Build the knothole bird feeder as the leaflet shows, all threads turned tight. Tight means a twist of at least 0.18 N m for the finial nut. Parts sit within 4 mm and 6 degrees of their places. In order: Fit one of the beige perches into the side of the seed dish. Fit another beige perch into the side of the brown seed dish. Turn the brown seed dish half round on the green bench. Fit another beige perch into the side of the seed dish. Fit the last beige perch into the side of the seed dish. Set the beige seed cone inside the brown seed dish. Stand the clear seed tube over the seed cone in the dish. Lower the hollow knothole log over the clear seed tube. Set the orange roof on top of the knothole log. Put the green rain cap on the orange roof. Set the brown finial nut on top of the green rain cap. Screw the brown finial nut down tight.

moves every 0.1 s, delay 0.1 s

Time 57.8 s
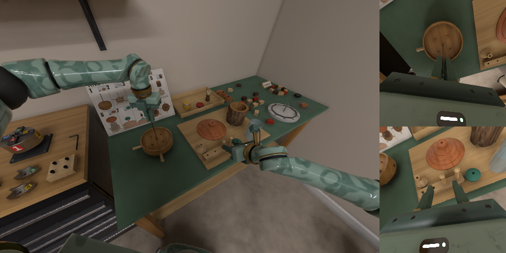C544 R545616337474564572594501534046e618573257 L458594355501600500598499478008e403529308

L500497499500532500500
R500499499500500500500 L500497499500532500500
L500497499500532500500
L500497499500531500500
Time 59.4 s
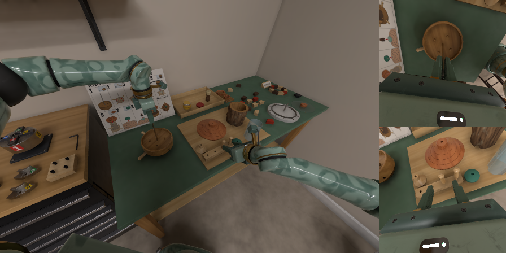C544 R545617338474565572594500534046e618573257 L458595356501600499546499411008e404528309

hold
hold
hold
R499499499
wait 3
R496508508500500500488
R493517517501500500484
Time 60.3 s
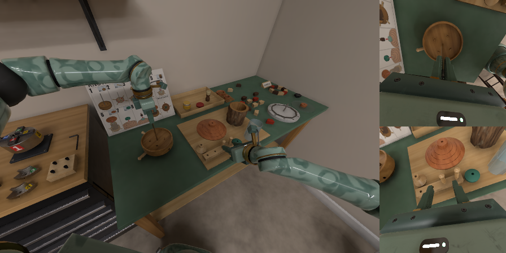C544 R544618339474564572594500534036e617574258 L458595356501600500546499411008e404528309

R492521519
R493518517
R494514514
R495511511
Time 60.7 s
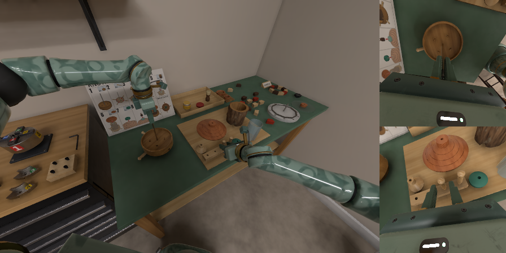C544 R542625345474564572594500534030e613577261 L458595356501600499546499411008e404528309

R498507506
hold
hold
R500499499500500500470
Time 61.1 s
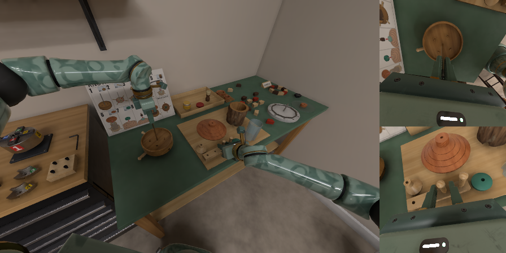C544 R541627348474564572594500534030e610579263 L458595356501600499546499411008e404528309

hold
hold
hold
R499499500
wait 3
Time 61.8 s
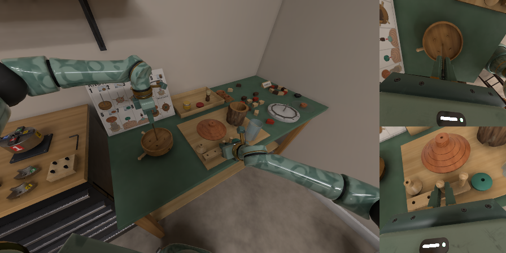C544 R541627348474564572594500534012e610579263 L458595356501600499546499411008e404528309

R500488499e502498499
R499477499499501501500
R497471498495504506500
R493472497489510513500
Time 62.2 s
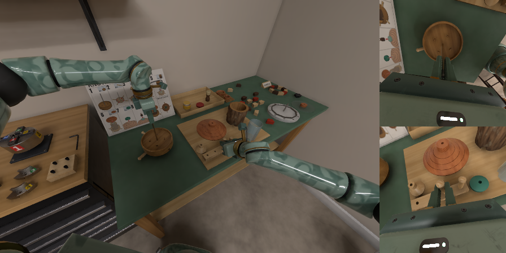C544 R540620348474565571595504531012e611576264 L458595356501600499546499411008e404528309

R482476492481519521500
R469482487474526527500
R460492484471532529500
R456500483471536529500
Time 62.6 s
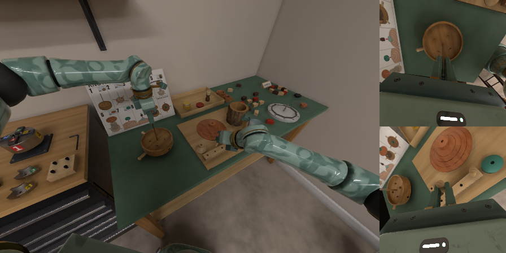C544 R532613344471575559593537498012e608575268 L458595356501600499546499411008e404528309

R454507483472539528500
R454511483473540527500
R453515485474542527500
R453517486476543528500
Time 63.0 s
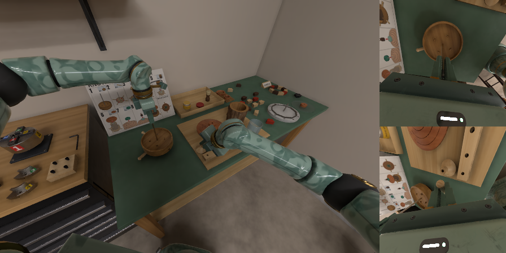C544 R510617337467584543546554429012e589583276 L458595356501600499546499411008e404528309

R454520488477543528500
R455522490478542529500
R458525494478541530500
R462526497479539529500
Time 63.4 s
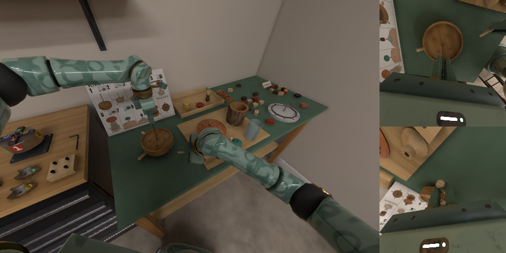C544 R492626333457582538475529408012e574595272 L458595356501600499546499411008e404528309

R472523500482530523500
R482518502487521517500
R492509502493511510500
R498503500 L499502499
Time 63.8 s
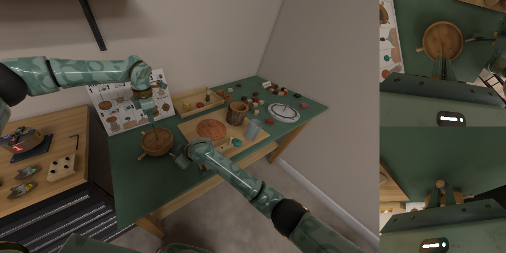C544 R483634333449578537443502418012e566601267 L458595356501600499546499411008e404528309

hold
hold
hold
R502498505
R504496510
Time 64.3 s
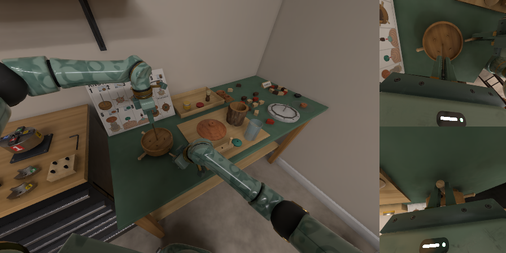C544 R483634334448577537442500419012e566601267 L458595356501600499546499411008e404528309

R503496511
R500497509
R496498507
R494499505
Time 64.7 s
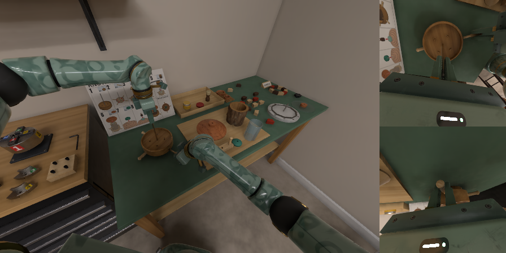C544 R484633338448577537442500419012e565600268 L458595356501600499546499411008e404528309

R493499504
R494499503
R496499502
R498499501501499500500
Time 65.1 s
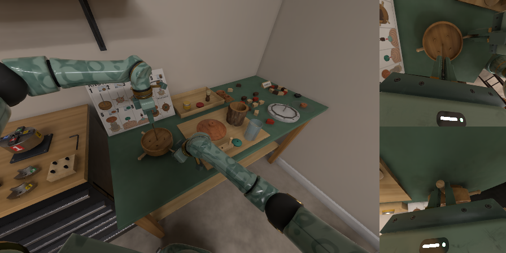C544 R482633340448577537442500419012e562598270 L458595356501600499546499411008e404528309

hold
hold
R494499503
R488499507
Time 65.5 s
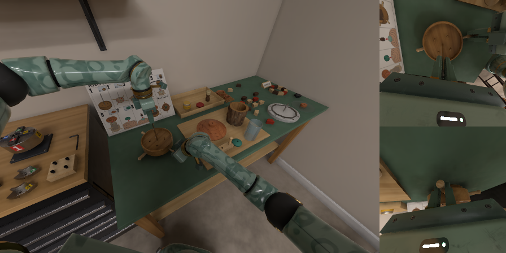C544 R481633340448577537443501418012e561598271 L458595356501600499546499411008e404528309

R486499509
R488499507
R493499504
hold
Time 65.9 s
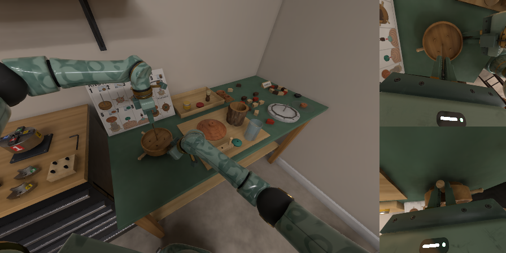C544 R476633343448577537443501418012e557596273 L458595356501600499546499411008e404528309

hold
hold
R499498500500500500522
hold
hold
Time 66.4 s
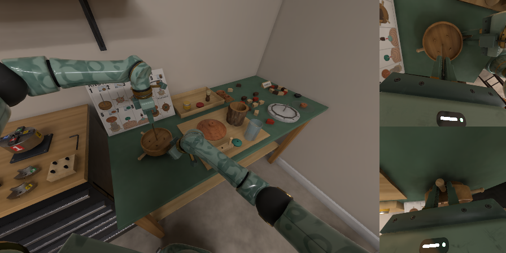C544 R476633344448577537443501418033e556595273 L457595356501600499546499411008e404528309

R500500499
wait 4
R501500499
hold
hold
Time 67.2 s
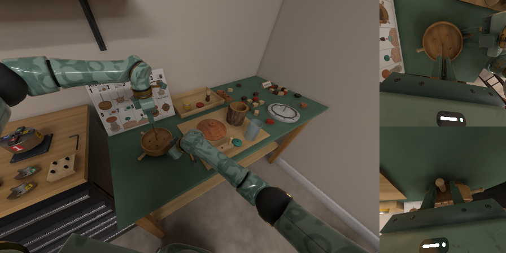C544 R476633344448577537443501418034e556595273 L458595356501600499546499411008e404528309

R500500500
hold
R501497499
R504488497
R509477495501499499500
R515469494509493495500
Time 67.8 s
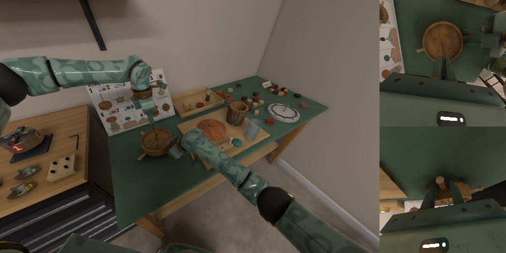C544 R477630343448577537443501418034e557596273 L458595356501600499546499411008e404528309

R522466494517485489503
R534468495525477482500
R544471496530472476503
R550476496531471472500
